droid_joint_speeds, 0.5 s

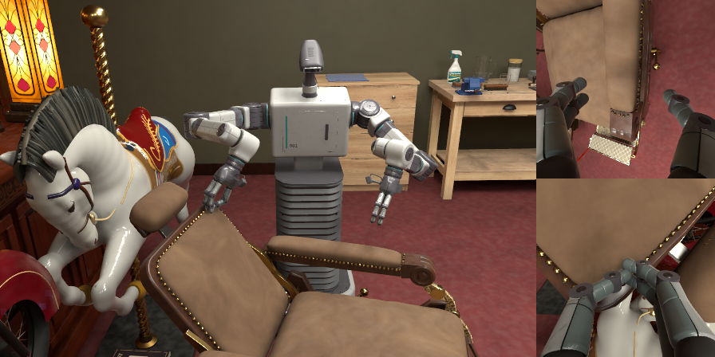R joints 111 40 -88 71 -125 91 -110, 770 -347 1002, 41 -47 -78, 60 -50 62, 0, tips 0 -1 141, 12 3 146, -12 4 147. L joints 65 36 -39 102 62 -93 24, 705 206 924, 31 -30 -90, -87 29 -40, 101, tips 0 60 146, 12 -59 147, -12 -59 147. Torso joints 173. Camera 2112 -102 1648, -93 -4 -38, -3 100 -3

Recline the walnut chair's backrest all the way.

[-0.02, 0.07, 0.01, 0.03, 0.02, -0.04, -0.01, 1.00, 0.000, 0.006, -0.002, 0.000, -0.008, -0.003, 0.000, -0.005, -0.003, 0.01, -0.01, -0.01, 0.00, -0.01, 0.00, 0.01, 0.20, 0.000, 0.000, 0.000, 0.000, 0.000, 0.000, 0.000, 0.000, 0.000, -0.001]
